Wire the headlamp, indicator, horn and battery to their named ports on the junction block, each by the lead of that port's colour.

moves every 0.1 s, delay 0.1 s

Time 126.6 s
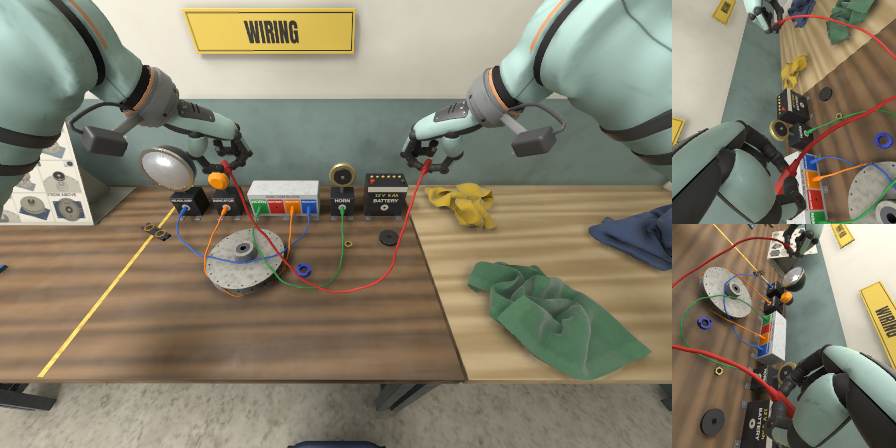C544 R537550331513597521415500553001t514528590i516547592m506538553e609540280 L457550331487597521415500448002t515472591i515453592m505462553e391548280 E500531

hold
hold
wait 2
R500499500 L500499500
R500504506500497500500 L500504506500503500500
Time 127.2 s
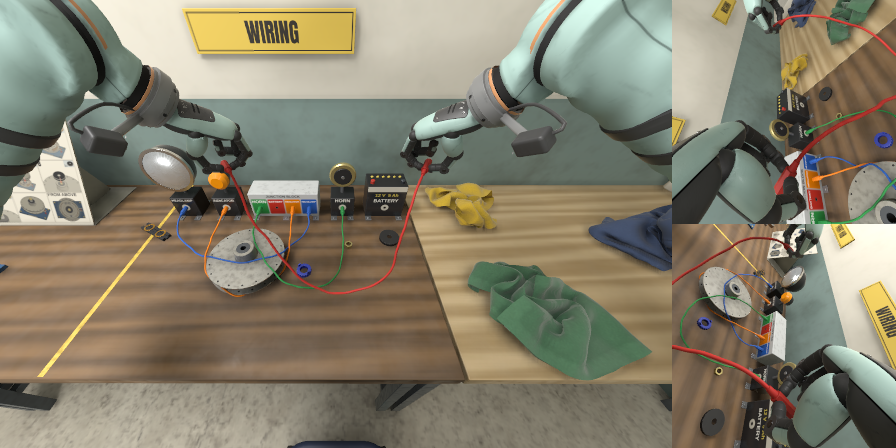C544 R537550331512597521415500553001t514528590i516547592m506538553e609540280 L457550331487597521415500448002t515472591i515453592m505462553e391548281 E500531

R500510513500494500500 L500509513500507500500
R500516522499491500500 L500516522500511500500
R500522529499488501500 L500521529501514500500t501493497i502508495
R500526531499487501500 L500525531501516500500t501491496i502509494
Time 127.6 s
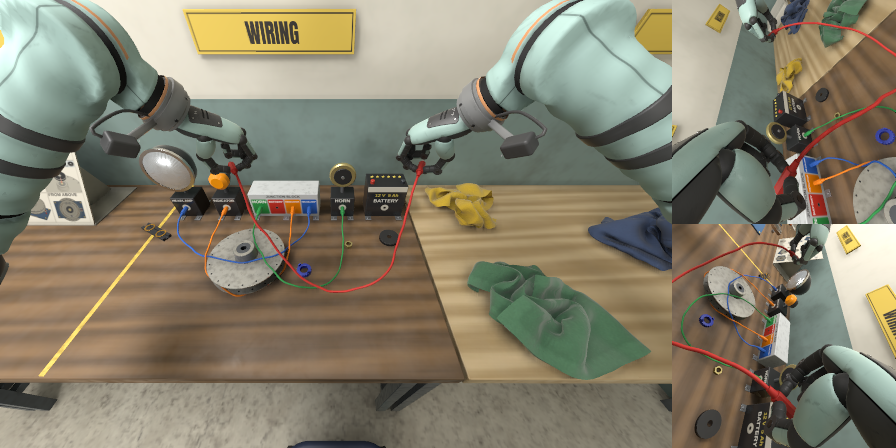C544 R537556339510597521410500543001t514528590i516547592m506538553e606548284 L457556339490597522409500460002t515472591i516453592m505462553e395556284 E500531

R500528531500487500500 L500528531501516500500t501490495i502511493
R500530530500487500500 L500531530501515500500t501489495i501512492
R500533528500488500500 L500533528501514500500t501487494i501513491
R500536525500489500500 L500535525501513500500
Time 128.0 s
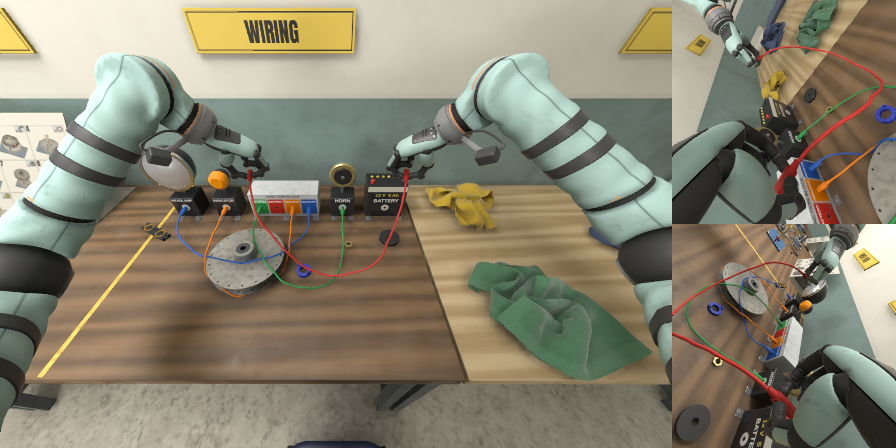C545 R536572355504598520402500522001t514528590i516547592m506538553e597557289 L457572355497597524401500485002t515472591i516453592m505462553e404565289 E500531

R500539521500491500500 L501538521501511500500i502513491
R500540516500493500500 L501540516501508501500
R500542512500495500500 L500541513501506501500
R500542511500496500500 L499541511501505500500
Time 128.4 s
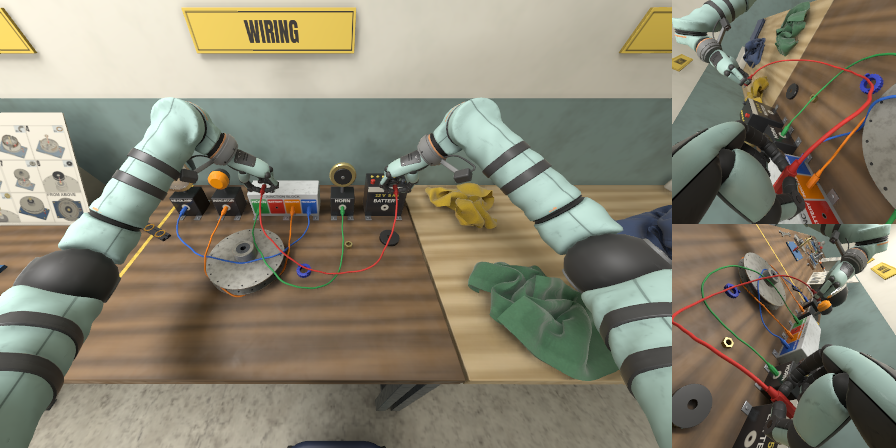C545 R536591363501598519401499510001t514528590i516547592m506538553e590567291 L458590363500597525400500499002t515472591i516453592m505462553e412572291 E500531

R500541510501497500500 L500541510501504500500
R500537508501498500500 L500537508
R500530505 L500529505500501501500
R500519503 L500519503
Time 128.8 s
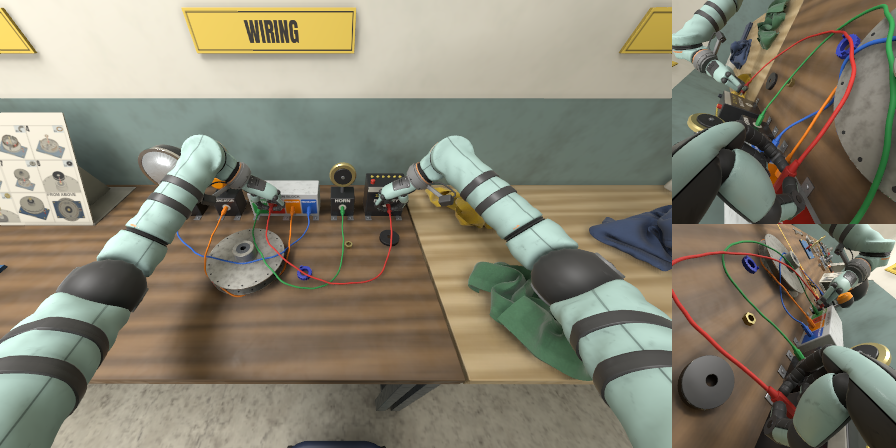C545 R536606367500598520400499506001t514528590i516547592m506538553e584574292 L458606367501597525400500503002t515472591i516453592m505462553e418578291 E500531

R500510501 L500510501t502489495i502512492
R500503499 L500503499501500500500t501493497i501508495m500500499
R500500498500499500500 Lt501495498i501507496
hold
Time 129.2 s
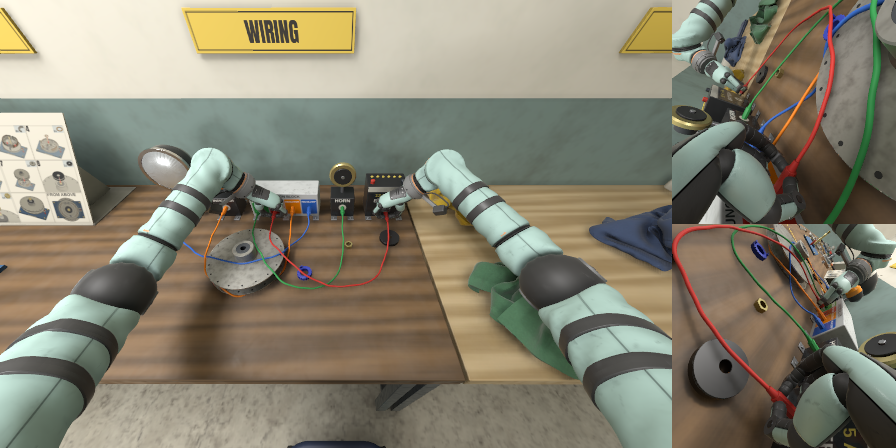C545 R536611368500598520400499506001t514528590i516547592m506538553e583575292 L458611368501597525400500504002t515472591i516453592m505462553e418579291 E500531

hold
hold
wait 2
L501497498
hold
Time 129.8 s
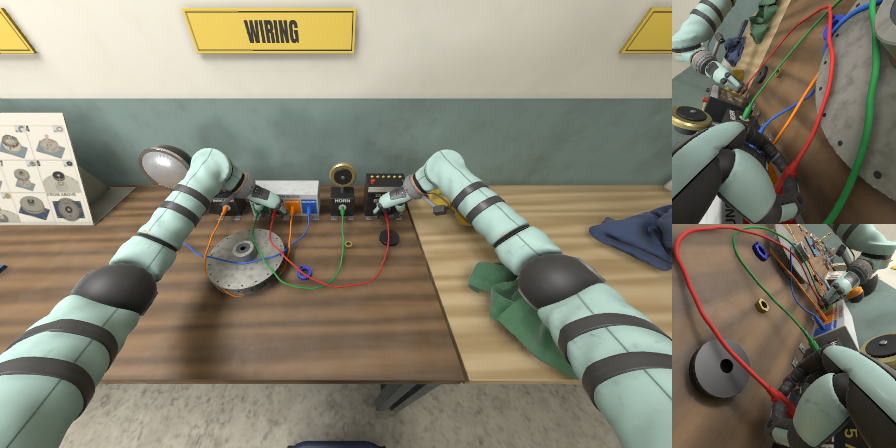C545 R536611368500598520400499506001t514528590i516547592m506538553e583575292 L458610368501597525400500504002t515472591i516453592m505462552e418579291 E500531

hold
hold
hold
R500497500500502500500t503513494 L500499500501500500500
R500497502500503500500 L500500501502500500500
